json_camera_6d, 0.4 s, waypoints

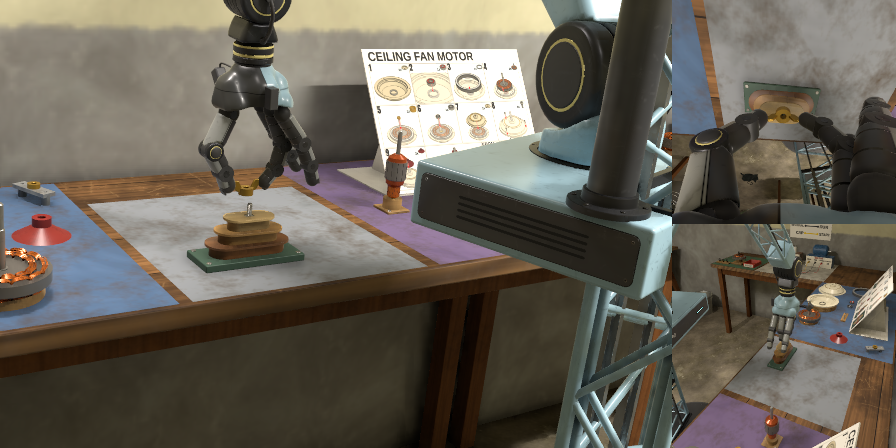R -136 -72 1454, -8 93 35, 82 -14 56, 42, tips 0 -35 176, 30 109 170, 0 30 178, -30 100 174. Camera 540, 10 -94 -32
{"arm": {"position": [-0.136, -0.072, 1.454], "rotation": [-0.573, -0.327, 0.751, 0.815, -0.139, 0.562], "gripper": 0.042, "thumb": [0.000, -0.035, 0.176], "index": [0.030, 0.109, 0.170], "middle": [0.000, 0.030, 0.178], "ring": [-0.030, 0.100, 0.174]}}

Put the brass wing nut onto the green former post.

{"arm": {"position": [-0.128, -0.066, 1.443], "rotation": [-0.575, -0.318, 0.754, 0.815, -0.139, 0.563], "gripper": 0.027, "thumb": [0.000, -0.029, 0.175], "index": [0.030, 0.110, 0.169], "middle": [0.000, 0.023, 0.176], "ring": [-0.030, 0.100, 0.174]}}
